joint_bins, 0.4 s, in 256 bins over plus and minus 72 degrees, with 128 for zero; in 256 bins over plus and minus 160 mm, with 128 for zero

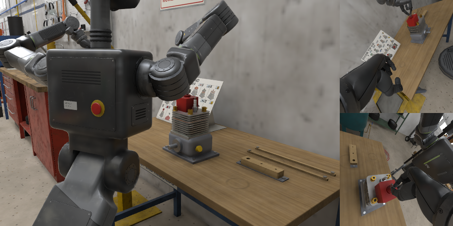R joints 129 14 -125 79 -33 108 30, 414 -119 1044, -1 0 -100, -94 -35 1, 0, tips 17 39 123, 16 57 124, 6 44 62, -10 43 56, -22 42 50. L joints 139 76 -110 96 125 -83 -37, 413 362 1113, 0 0 -100, -50 87 1, 12, tips 17 -28 106, 17 -67 108, 6 -43 74, -10 -40 66, -21 -39 59. Torso joints 253. Base. Camera -688 -572 1233, 87 42 -24, 43 -90 -1

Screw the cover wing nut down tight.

132 126 140 147 92 133 74 36 128 121 128 127 135 128 128 128 132 128 125 131 128 126 131 128 128 128 128 128 128 128 33 128 128 128 128 128 128 128 128 128 128 128 128 128 128 128 127 128 128 128
